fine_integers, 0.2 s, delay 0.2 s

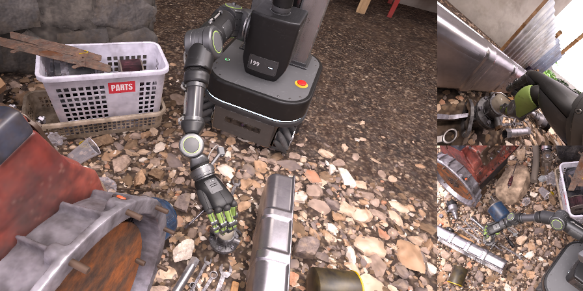R 642 101 122, 21 32 -92, 52 76 39, 33, tips 16 25 113, 25 73 114, 6 75 114, -11 76 111, -28 77 98. Camera 1106 174 826, -70 -20 -69, -39 91 13
64185,10110,12178,8721,28451,5717,3291,1644,2503,11328,2476,7346,11390,648,7482,11391,-1138,7577,11136,-2791,7686,9821

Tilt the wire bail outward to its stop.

64216,10107,11650,8694,28385,5803,3311,1662,2448,11271,2529,7509,11391,645,7501,11396,-1138,7625,11131,-2789,7691,9820
